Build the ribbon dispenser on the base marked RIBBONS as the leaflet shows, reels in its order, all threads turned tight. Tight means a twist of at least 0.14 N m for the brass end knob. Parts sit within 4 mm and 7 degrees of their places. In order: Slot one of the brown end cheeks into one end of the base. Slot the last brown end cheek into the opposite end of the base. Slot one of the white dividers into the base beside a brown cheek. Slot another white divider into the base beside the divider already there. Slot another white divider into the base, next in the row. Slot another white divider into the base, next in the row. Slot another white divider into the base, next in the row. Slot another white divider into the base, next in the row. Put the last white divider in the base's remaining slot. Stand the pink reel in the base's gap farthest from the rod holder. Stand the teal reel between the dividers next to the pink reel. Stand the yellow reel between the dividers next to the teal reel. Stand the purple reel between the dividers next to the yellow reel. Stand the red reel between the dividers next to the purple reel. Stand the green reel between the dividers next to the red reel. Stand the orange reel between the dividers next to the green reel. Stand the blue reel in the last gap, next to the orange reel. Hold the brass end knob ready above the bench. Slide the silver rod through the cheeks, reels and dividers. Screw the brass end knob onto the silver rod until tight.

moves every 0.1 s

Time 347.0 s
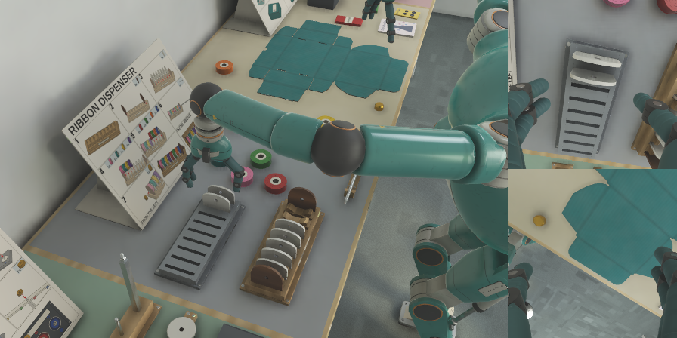C544 R591698608500600500471500596126t500425646i512574647m488574647e665649622 L476719465499600503597501477091t500554645i512446647m488446647e536654418

hold
hold
L500510500
L500519499
L501525500
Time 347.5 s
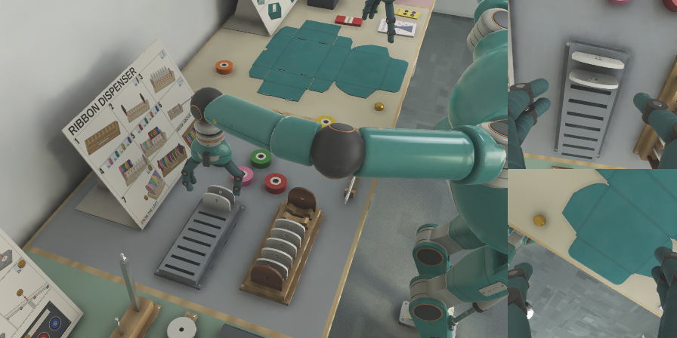C544 R591698608500600500471500596126t500425646i512574647m488574647e665649622 L476722465499600502597502477091t500554645i512446647m488446647e535656418

L500526500
L500523500
L500518499500499500500
L500509500
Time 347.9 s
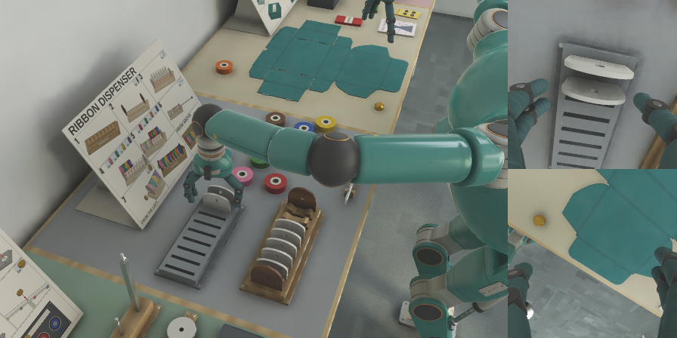C544 R591698608500600500471500596126t500425646i512574647m488574647e665649622 L476733465499600502598501478091t500554645i512446647m488446647e534660418

L500503500
hold
hold
Lt500492500i500508500
Lt500488500i500518500
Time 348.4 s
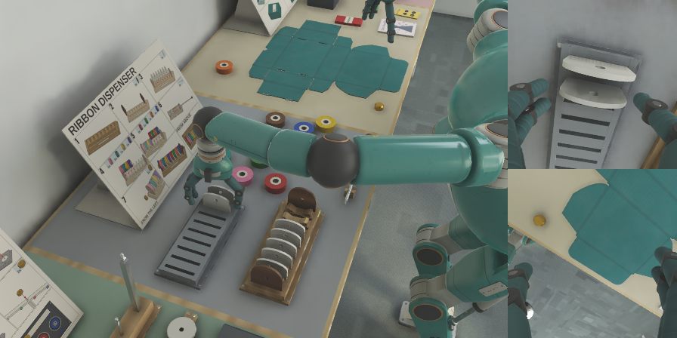C544 R591698608500600500471500596126t500425646i512574647m488574647e665649622 L476733465499600502598501478089t500552645i512447647m488446647e534661418

hold
hold
Lt500497500i500506500
Lt500493499i500508499
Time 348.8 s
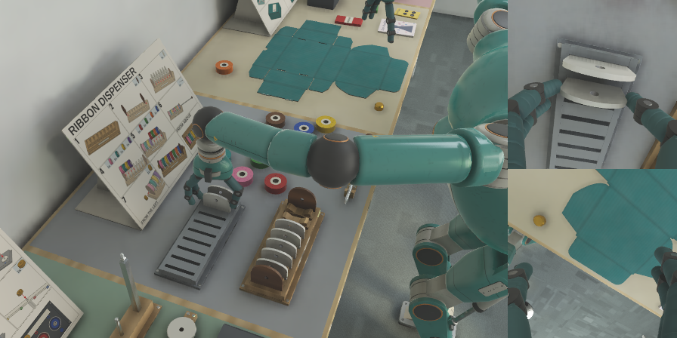C544 R591698608500600500471500596126t500425646i512574647m488574647e665649622 L476733465499600502598501478074t500544646i512461647m488446647e534661418

Lt500490498i500511499
Lt500488498i500514498
Lt500488498i500516497
Li500519497
Lt500488499i500521496
hold
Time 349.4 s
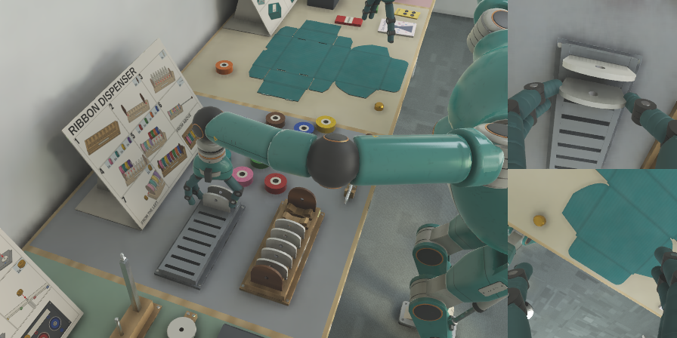C544 R591698608500600500471500596126t500425646i512574647m488574647e665649622 L476733465499600502598501478071t500542645i512461647m488446647e534661418

L500498500
L500487500
L501473500e502484500
L505459499
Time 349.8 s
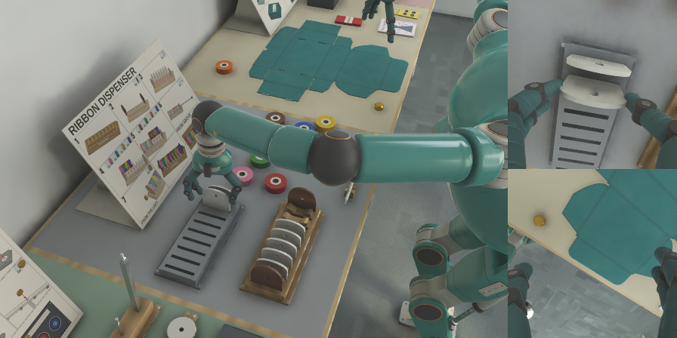C544 R591698608500600500471500596126t500425646i512574647m488574647e665649622 L476728465499600503598501478072t500542645i512461647m488446647e535658418

L512454496
L529466491500500499500
L544481487e518481461
L552493484499500499500e520486459
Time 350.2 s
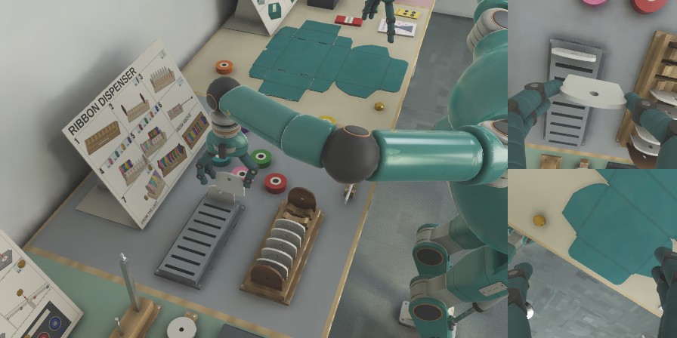C544 R591698608500600500471500596126t500425646i512574647m488574647e665649622 L485714463499600503598501478072t500542645i512461647m488446647e540648407

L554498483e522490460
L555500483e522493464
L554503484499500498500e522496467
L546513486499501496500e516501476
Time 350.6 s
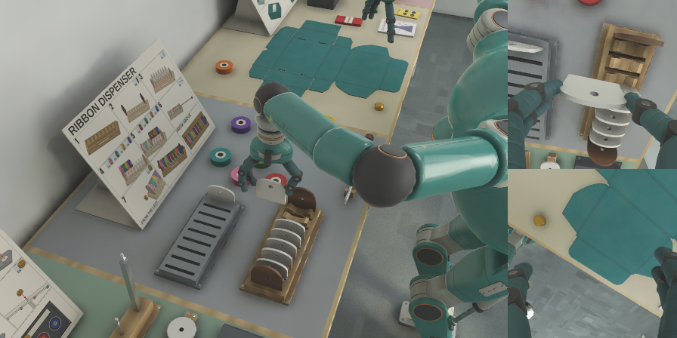C544 R591698608500600500471500596126t500425646i512574647m488574647e665649622 L511713455499600501598501478072t500542645i512461647m488446647e550645391

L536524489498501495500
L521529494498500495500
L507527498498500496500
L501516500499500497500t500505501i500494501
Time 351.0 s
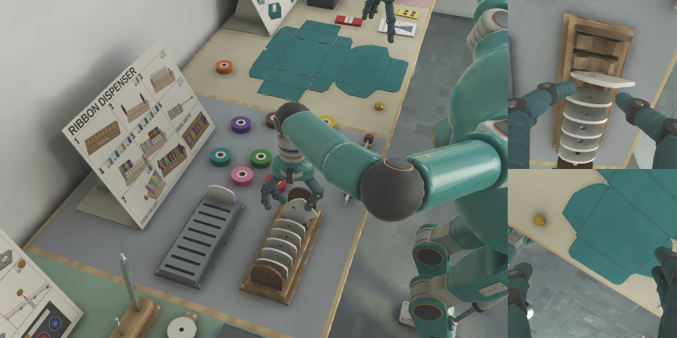C544 R591698608500600500471500596126t500425646i512574647m488574647e665650622 L521724451505600498597494477053t500532644i512478644m488446647e551648388

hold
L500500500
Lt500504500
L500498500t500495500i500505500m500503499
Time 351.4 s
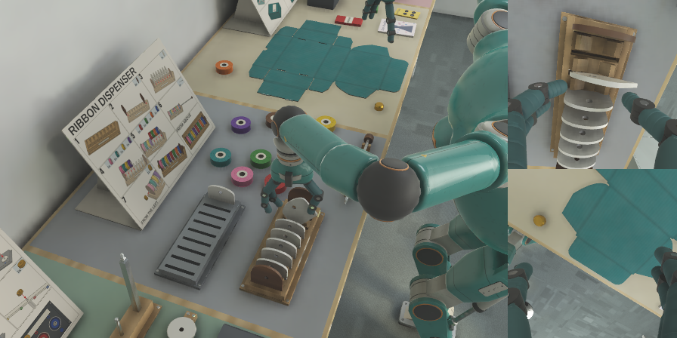C544 R591698608500600500471500596126t500425646i512574647m488574647e665650622 L521725452507600498597493477069t500541645i512465646m488446647e551648388

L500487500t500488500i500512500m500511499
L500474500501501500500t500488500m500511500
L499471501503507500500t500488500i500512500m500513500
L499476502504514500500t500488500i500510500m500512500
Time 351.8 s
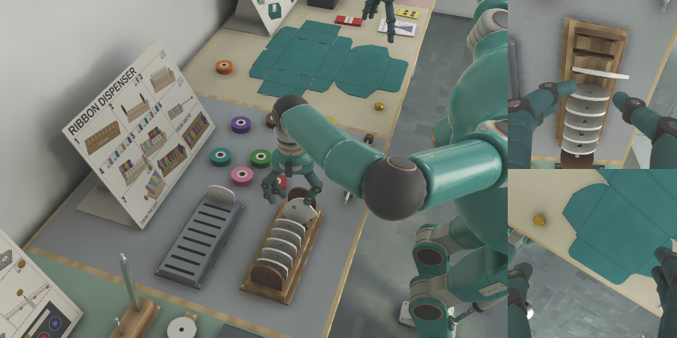C544 R591698608500600500471500596126t500425646i512574647m488574647e665649622 L521716452506600500596494473045t500529646i512477646m488457647e553646387

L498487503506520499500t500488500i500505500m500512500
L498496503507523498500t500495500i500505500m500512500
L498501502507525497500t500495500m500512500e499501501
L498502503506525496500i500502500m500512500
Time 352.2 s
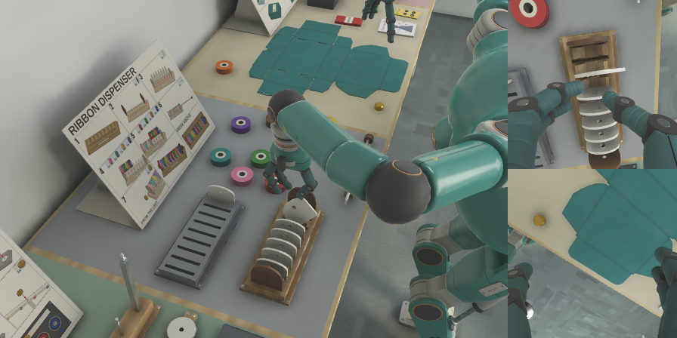C544 R591698608500600500471500596126t500425646i512574647m488574647e665649622 L521713453510599507582495443025t500519646i512484647m488471647e553647386

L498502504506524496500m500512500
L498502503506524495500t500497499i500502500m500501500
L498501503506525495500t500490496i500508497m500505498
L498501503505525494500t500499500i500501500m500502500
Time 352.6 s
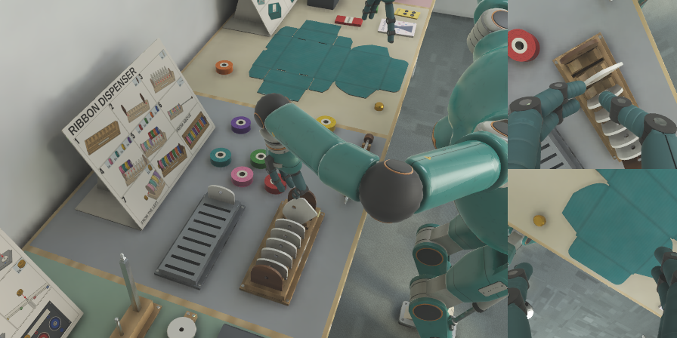C544 R591698608500600500471500596126t500425646i512574647m488574647e665649622 L520713455520597510555497417014t500514644i512486646m488479646e551648388

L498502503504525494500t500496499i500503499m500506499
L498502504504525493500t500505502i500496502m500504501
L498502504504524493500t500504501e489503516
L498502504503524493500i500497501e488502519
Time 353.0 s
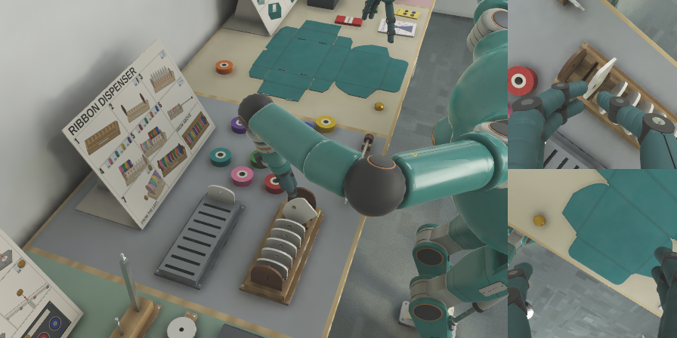C544 R591698608500600500471500596126t500425646i512574647m488574647e665649622 L519714456533594507521499402012t500514645i512486647m488484646e546651394

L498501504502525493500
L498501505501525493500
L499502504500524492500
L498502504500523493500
